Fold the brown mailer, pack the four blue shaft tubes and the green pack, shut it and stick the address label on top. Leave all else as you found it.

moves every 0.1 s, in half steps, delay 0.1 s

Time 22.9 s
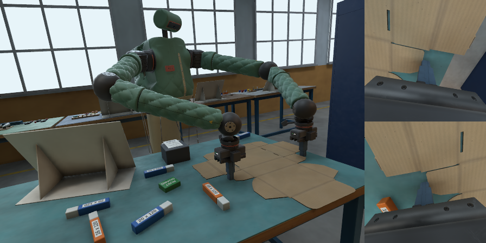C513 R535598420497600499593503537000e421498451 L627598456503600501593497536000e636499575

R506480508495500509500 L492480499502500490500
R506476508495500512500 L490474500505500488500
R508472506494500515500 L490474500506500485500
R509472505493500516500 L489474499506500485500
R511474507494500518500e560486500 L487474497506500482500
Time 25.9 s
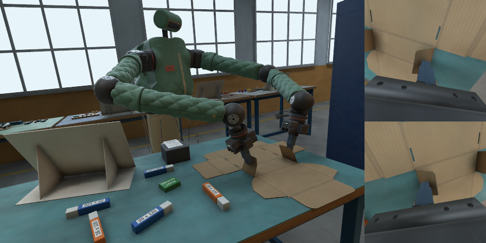C513 R557588429530595512588468535000e421502452 L605588448470595488588533535000e636504578

R533540515506500485500 L467540488494500515500e467542475
R519534510504500489500 L482536494496500511500
R507522505502502493500 L492524499
L497510503498500501500
R497490503 L501490504
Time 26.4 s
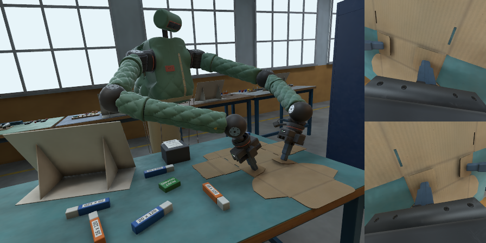C513 R563595431540590516584457533000e423511454 L599596445461591485584542533000e632511576

R492468499500500503500e509486495 L506468508502500499500
R475446492495500509500e503464487 L524446511504500492500
R457436486493500516500e500452484 L544436519506500482500
R441448481492500522500 L557446528508500478500
R430460475491500523500 L567460531509500477500
